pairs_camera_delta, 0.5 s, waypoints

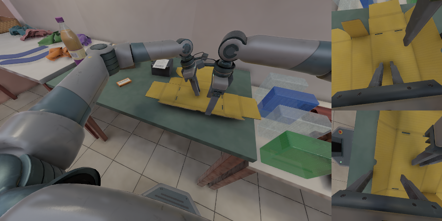R 208 -34 559, 1 63 77, 29 -74 60, 103. L 187 -110 684, 42 68 61, -29 73 -62, 25. Base. Head 17 49. Camera 464, 0 -65 -76

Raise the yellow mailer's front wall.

R: position x=-5 y=+41 z=+24 rotation rx=+1.2 ry=+0.4 rz=+0.3 grip=-1 | L: position x=+1 y=+13 z=+11 rotation rx=-0.4 ry=-0.4 rz=+0.6 grip=+1 | base forward=+0 left=+0 turn_left=+0.0
